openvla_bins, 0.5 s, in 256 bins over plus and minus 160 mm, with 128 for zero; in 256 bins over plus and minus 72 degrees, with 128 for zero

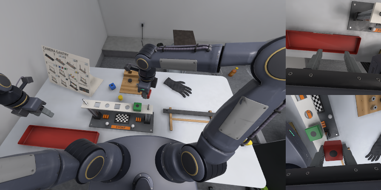R 17 -12 582, 1 53 85, 31 -81 50, 41. L -459 88 531, 1 53 85, 100 7 -5, 54. Base. Head 0 58. Camera 786, 0 -53 -85

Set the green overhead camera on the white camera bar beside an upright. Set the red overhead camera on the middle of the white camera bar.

39 145 122 128 120 115 66 116 130 127 128 128 128 125 128 128 128 128 128
